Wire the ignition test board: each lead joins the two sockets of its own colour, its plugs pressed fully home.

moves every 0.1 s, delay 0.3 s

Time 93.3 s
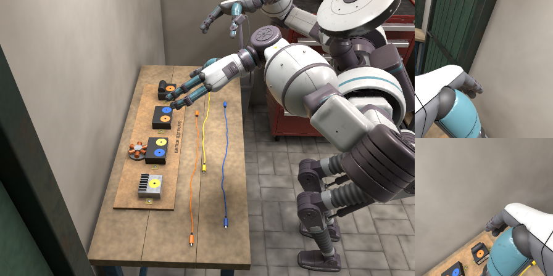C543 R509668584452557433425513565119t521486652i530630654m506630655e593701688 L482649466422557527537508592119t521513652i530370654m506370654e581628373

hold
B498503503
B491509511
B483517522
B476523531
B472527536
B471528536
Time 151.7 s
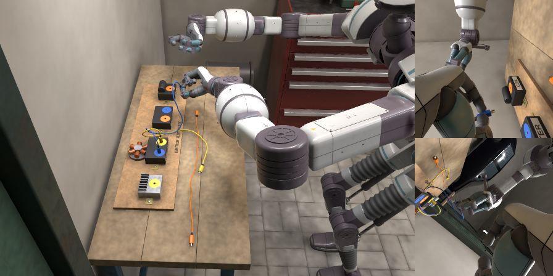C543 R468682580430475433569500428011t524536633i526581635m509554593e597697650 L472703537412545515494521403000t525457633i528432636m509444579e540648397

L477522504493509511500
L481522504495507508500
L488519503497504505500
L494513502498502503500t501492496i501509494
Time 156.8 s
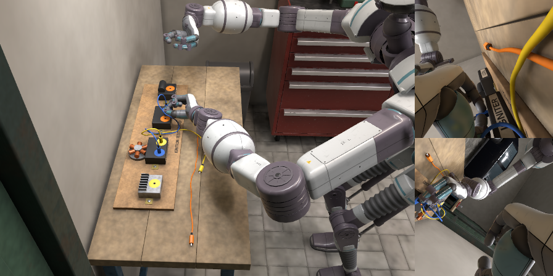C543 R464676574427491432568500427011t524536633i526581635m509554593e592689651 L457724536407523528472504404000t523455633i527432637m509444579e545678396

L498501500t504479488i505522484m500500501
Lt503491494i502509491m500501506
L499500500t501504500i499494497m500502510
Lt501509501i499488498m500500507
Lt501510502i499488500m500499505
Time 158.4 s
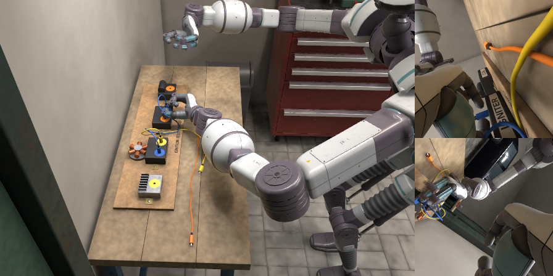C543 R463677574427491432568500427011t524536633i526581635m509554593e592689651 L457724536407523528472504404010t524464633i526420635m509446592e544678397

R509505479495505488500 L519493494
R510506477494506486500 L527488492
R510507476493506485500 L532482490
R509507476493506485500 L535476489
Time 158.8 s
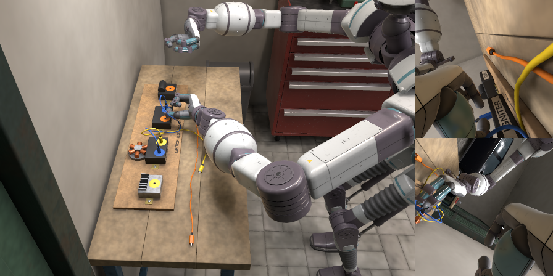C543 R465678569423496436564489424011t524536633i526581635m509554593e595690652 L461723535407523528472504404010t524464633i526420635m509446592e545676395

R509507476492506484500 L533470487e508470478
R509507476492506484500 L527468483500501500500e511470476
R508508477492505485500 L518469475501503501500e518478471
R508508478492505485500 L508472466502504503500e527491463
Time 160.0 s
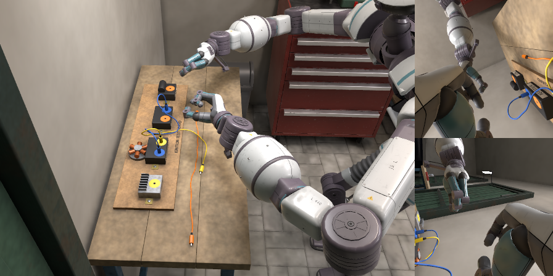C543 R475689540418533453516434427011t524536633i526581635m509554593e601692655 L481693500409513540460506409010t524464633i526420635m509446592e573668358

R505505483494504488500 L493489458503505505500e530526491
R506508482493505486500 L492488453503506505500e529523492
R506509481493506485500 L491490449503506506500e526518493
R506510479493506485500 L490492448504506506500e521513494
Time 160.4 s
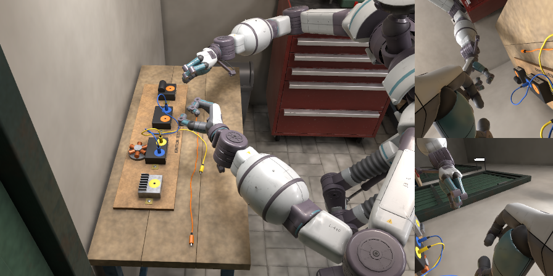C543 R476692534422542454501427432011t524536633i526581635m509554593e600692654 L478689484412507546454506411010t524464633i526420635m509446592e586682352

R506509479493506485500 L489493449504506506500
R506510480493507484500 L489495449503506506500
R506510480493507484500 L488496449503505505500
R506511480493507484500 L488497449503505505500
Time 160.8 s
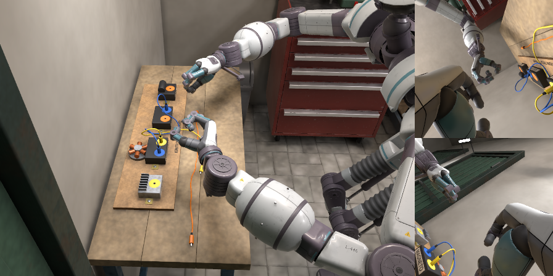C543 R479697525429554455478422441011t524536633i526581635m509554593e597693652 L475684462416498555445505417010t524464633i526420635m509446592e597689349

R506511480494507484500 L487499449503506506500
R505511480494507484500 L487500449503506506500
R505511480494508484500 L486501449503506505500
R506512480495508484500 L486502449503506505500
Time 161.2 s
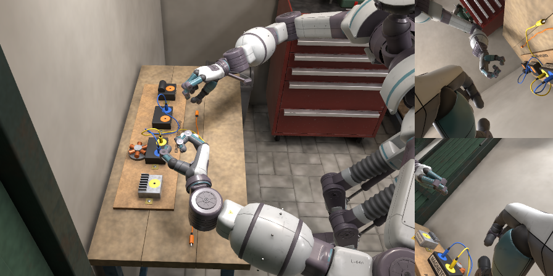C543 R482701516439565455453425454011t524536633i526581635m509554593e592696648 L471682440422489562437504422010t524464633i526420635m509446592e601691348

R506512479496508484500 L486502452503505505500
R505513479496509484500 L487502458503505504500e479498511
R505513479496509484500 L490503467502504503500
R506513479497509485500 L492502479501502502500
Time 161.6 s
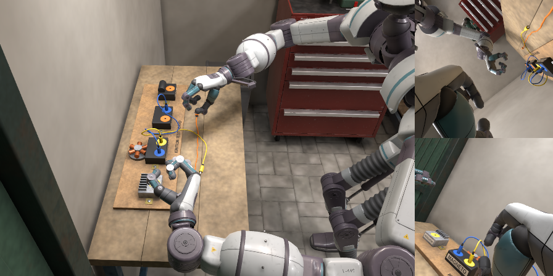C543 R485707508451575455431436467011t524536633i526581635m509554593e586702640 L466682417430480569430501429010t524464633i526420635m509446592e596692350

R506514479498510485500e482511474 L495501489500501501500
R506514479499510485500e481510472
R505513479499510485500e481511469
R505513480500511485500e482511467
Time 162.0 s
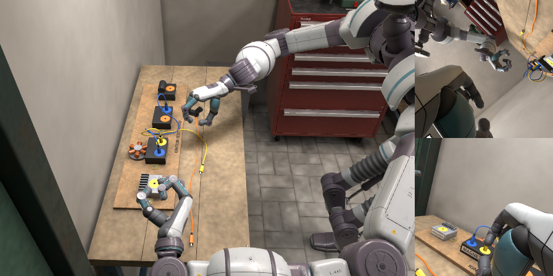C543 R488714498464582456414453482011t524536633i526581635m509554593e579708630 L463683404435475572426500433010t524464633i526420635m509446592e589692354

R505514479501511485500e481509465
R506514478502511486500
R506514480502511487500
R505511482502510489500
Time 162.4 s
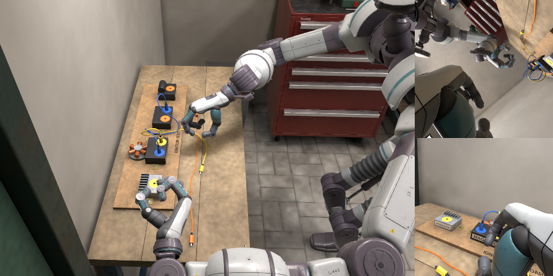C543 R490720489477588459404474497011t524536633i526581635m509554593e572713617 L463683404435475572426500433010t524464633i526420635m509446592e588692355

R504509486503508491500
R503506491502506494500
R501504495501503497500
R500501498501501499500
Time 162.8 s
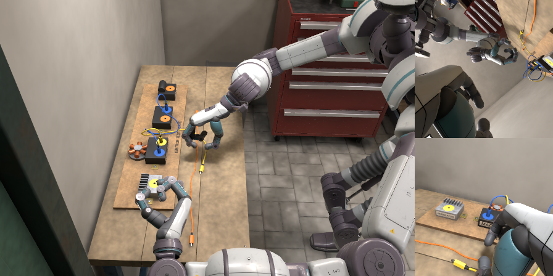C543 R493726481488592463401492512011t524536633i526581635m509554593e565717602 L463683404435475572426500433010t524464633i526420635m509446592e588692355

hold
hold
hold
R500508492500501500500
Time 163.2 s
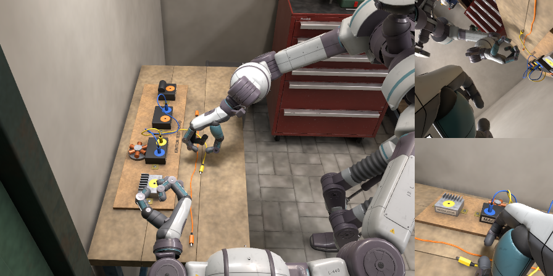C543 R494727479491593465401496517011t524536633i526581635m509554593e563718596 L463683404435475572426500433010t524464633i526420635m509446592e588692355

R500517484500502500500e499507486
R501523480500503500500e500509483
R501523481500503500500e502510482
R501519487500502500500e503509488
R501512495
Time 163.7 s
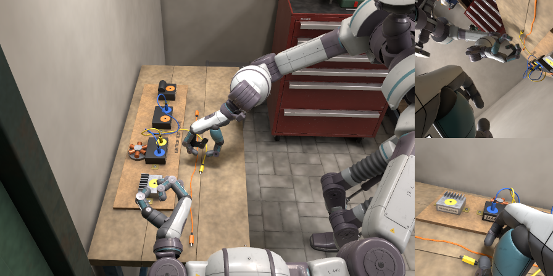C543 R494731476490593465402497518011t524536633i526581635m509554593e562719593 L463683404435476572426500433010t524464633i526420635m509446592e588692355

R503506499
R505504499
R507503499
R507502499
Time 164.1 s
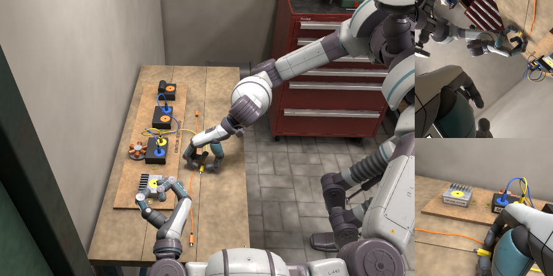C543 R494739470489593466402497521011t524536633i526581635m509554593e563723588 L463683404435475572426500433010t524464633i526420635m509446592e588692355

R507501498
R507502498
R507502499
R506502499
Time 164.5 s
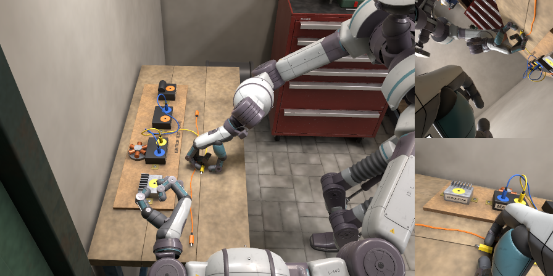C543 R496740470489593466402496521011t524537633i526581635m509554593e564724588 L463683404435475572426500433010t524464633i526420635m509446592e588692355

R502503499t499498501
R498504500i500499500
R497505500t499497501
R496505500
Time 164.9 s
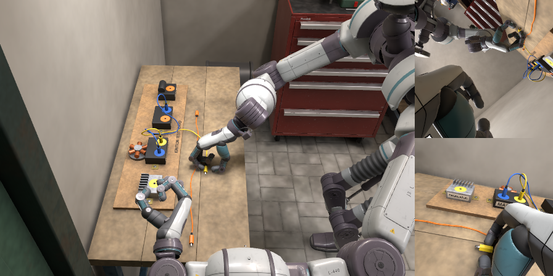C543 R499740469489593466402496521009t525538633i526581635m509554593e565725587 L463683404435475572426500433010t524464633i526420635m509446592e588692355

Rt499497502
Rt499498502
R498506500
Rt499499502
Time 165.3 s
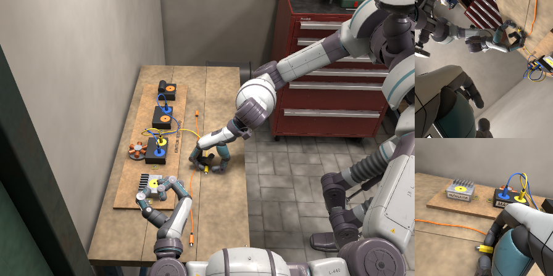C543 R499740469490593466402497521011t524536632i526580635m509554593e565725587 L463683404435475572426500433010t524464633i526420635m509446592e588692355

R498506500
R497505500500496501500e499496508
R496504501500491501500t498499503
R495505502500490500500
R495506502500491500500t498501502
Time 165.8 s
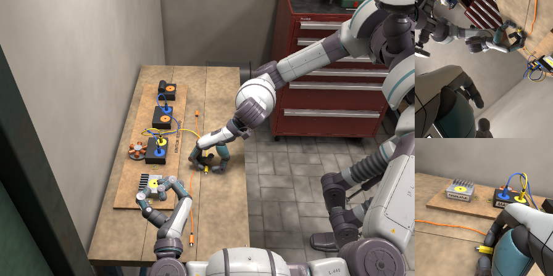C543 R498740469490593465402497520011t524536632i526580635m509554593e565725587 L463683404435475572426500433010t524464633i526420635m509446592e588692355

R496507501500494501500
hold
Rt497501501
hold
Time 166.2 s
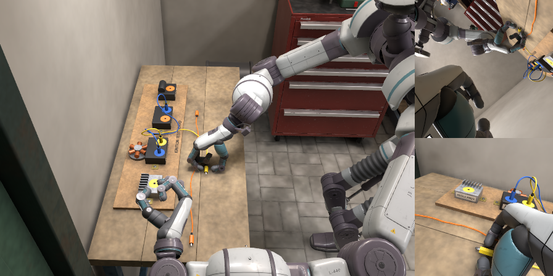C543 R498740469495593464400497506012t525535634i526580635m509554593e564722592 L463682404435475572426500433010t524464633i526420635m509446592e588692355

Rt497502500i500498500
Rt499505500i501495500
hold
Ri501495500
R498506501i500495500
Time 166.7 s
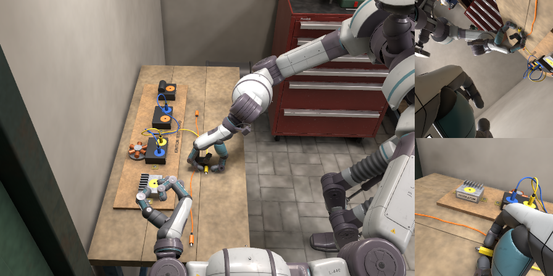C543 R498740469495593464400497505011t525536633i526579635m509554593e564722593 L463682404435475572426500433010t524464633i526420635m509446592e588692355

Ri500495500
Rt498503500i500495500
Rt498504500i501495500
Ri501495500
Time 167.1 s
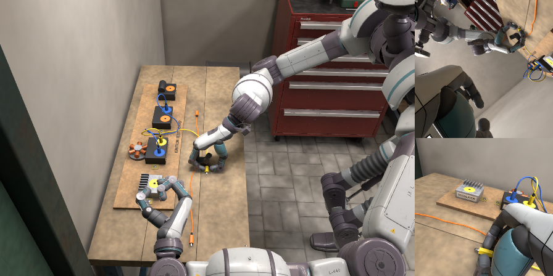C543 R498740470495593464400497505004t526539633i527572635m509554593e564722593 L463682404435475572426500433010t524464633i526420635m509446592e588692355

Rt499502499i501497498
Rm500500498
Rt498504499i500496498m500500497
hold
Ri500497499m500500498
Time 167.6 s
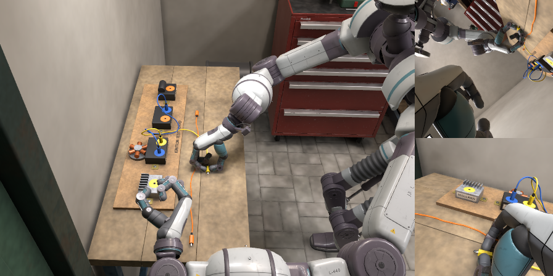C543 R498740470495593464400496506000t526541633i528568636m509554593e564722593 L463683404435475572426500433010t524464633i526420635m509446592e588692355

hold
hold
R498503501t499504500
R498500500m500500499
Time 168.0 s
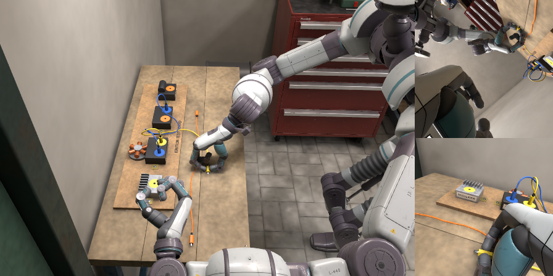C543 R498740470495593464400496505000t526541632i527567635m509554589e565722593 L463683404435475572426500433010t524464633i526420635m509446592e588692355

R498496500
R499490500
R500483500502498502500t500504499i501496499m500500499
R500479500504496504500t500505498i501495498m500500497e489486501
R501477499505494506500t500506498m500500496e488482502
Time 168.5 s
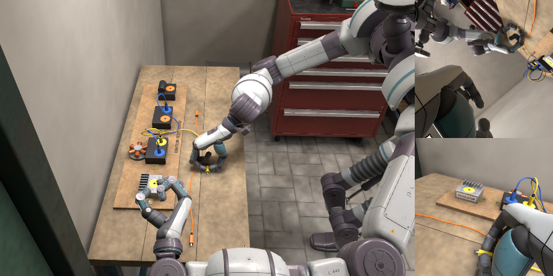C543 R497740470495593464400496506000t525541633i528567635m509554588e564722593 L463683404435475572426500433010t524464633i526420635m509446592e588692355

R501476498507492508500i501495498m500500496e487481502
R499477497509491510500m500500496e486480501
R497480496510490511500
R495483494510489512500m500500497
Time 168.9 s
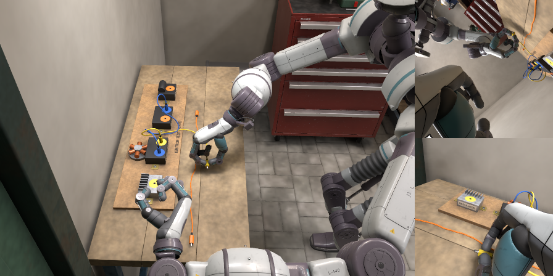C543 R497731470491594469400491500000t525542633i528567636m509554586e560716593 L463683404435475572426500433010t524464633i526420635m509446592e588692355

R493488493509489511500m500501497
R491491492509489511500
R490492491510489512500
R490493491510489512500t501506497i501494496
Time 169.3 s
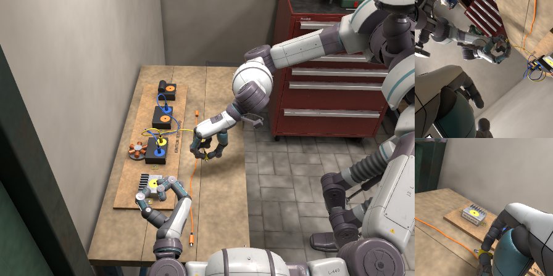C543 R495722468479596481405476483000t525542633i528567636m509555581e554708593 L463683404435475572426500433010t524464633i526420635m509446592e588692355

R490493491509489511500t501505498i501495497e491482500
R489493492509489512500e491482501
R490493492509489512500t500506497e492484500
R490494492509489511500e493485500
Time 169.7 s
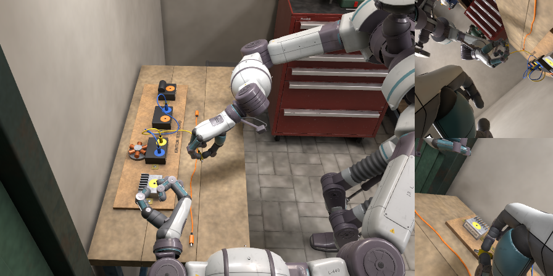C543 R491718465465593491415464463000t525542633i528567636m509555579e550701592 L463683404435475572426500433010t524464633i526420635m509446592e588692355

R490493492509489512500t500505498e493484500
R490494492510489512500
R490493492510489511500t500507497i500494497
R490493492509489511500t500505498i500495498
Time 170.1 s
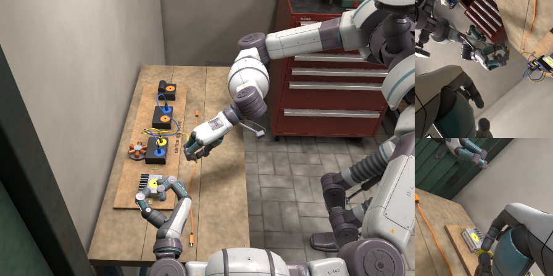C543 R485715462450587497429457444000t526542633i528567636m509555579e546694592 L463683404435475572426500433010t524464633i526420635m509446592e588692355

R490494493509489512500i501495497
R489494493509489512500t501507497i501494496
R489494493509489511500t501505498i501495497e494480499
R489493493510489511500
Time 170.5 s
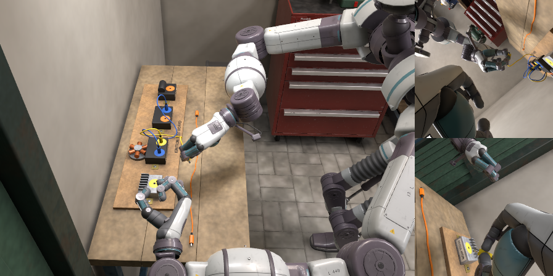C543 R480712458436577500448456427000t525543633i527567636m509555579e543687592 L463683404435475572426500433010t524464633i526420635m509446592e588692355

R489494493510489512500t500506497i501494497
R490495493509489512500t500505498i501495498
R489494493509489511500t500506497i501494497
R489493493510489511500t501505498i501495498
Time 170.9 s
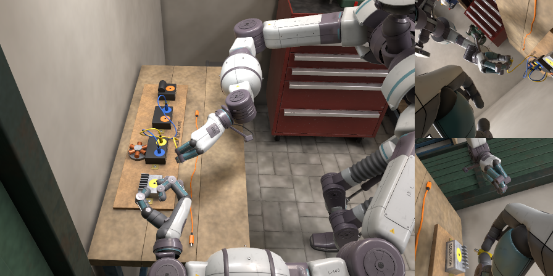C543 R475708455423564500468461413000t526543633i528567636m509555579e541679592 L463683404435475572426500433010t524464633i526420635m509446592e588692355

R489494493510489512500i501495497
R488496493509489511500e496481498
R486499493509489511500e496482497
R482506494510489511500t500506497
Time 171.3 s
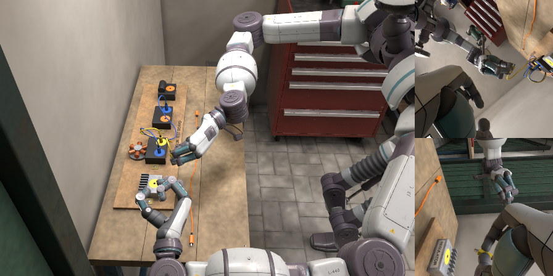C543 R470705452413549495490471405000t526542633i527567636m509555579e539672591 L463683404435475572426500433010t524464633i526420635m509446592e588692355

R479515494510490511500
R478519494508491510500t500507497i501494497
R480522495506492508500i501493496
R486520498505494505500t501509496i502492495
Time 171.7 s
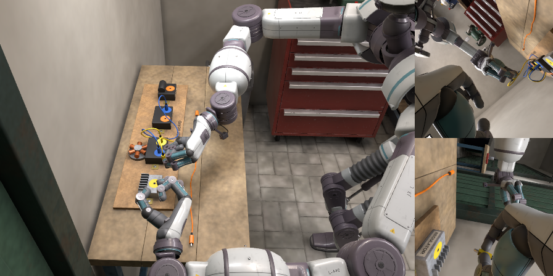C543 R463704448407535486509486401000t526542633i528567636m509555579e537665590 L463683404435475572426500433010t524464633i526420635m509446592e588692355

R492515499503497503500t501508497i502493496
R497509499t501509496i502492495
R500506500t500505498i500495497m500501499
R500502500500500500500
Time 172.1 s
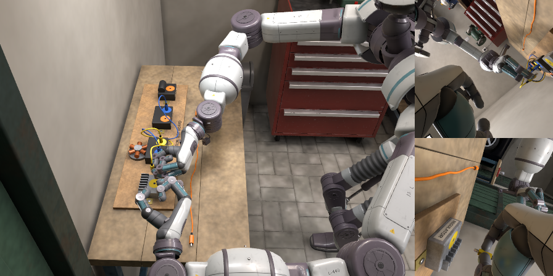C543 R455713446406525479522499402000t526543633i527567636m509555579e537669587 L463683404435476572426500433010t524464633i526420635m509446592e588692355

hold
hold
hold
R501502500 L498498503499500499500
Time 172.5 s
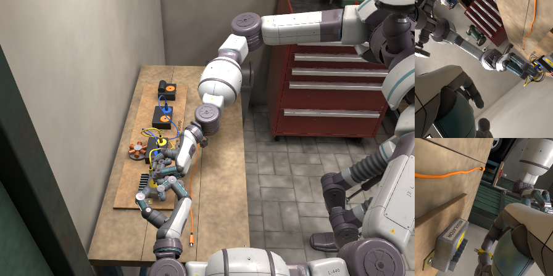C543 R454716446406524478523500403000t526543633i527567636m509556578e538672586 L463683404435475572426500433010t524464633i526420635m509446592e588692355

R502505499 L496494506497499497500
R503508499 L494490510494499495500
R503509499 L492488512493499493500
R503510499 L493489510494499494500
R501509500 L495493507495499496500
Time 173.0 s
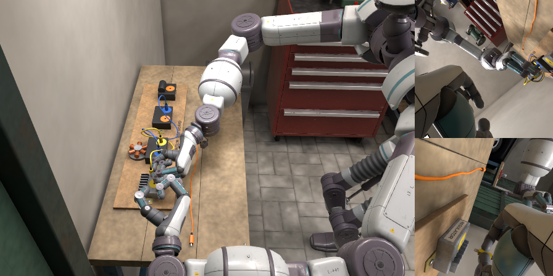C543 R454717446406524478523500403000t526543633i527567636m509556578e538673586 L462682406434478572426500432010t524464633i526420635m509446592e588691355

R500507500 L498497503
R500505500e500501499
hold
hold
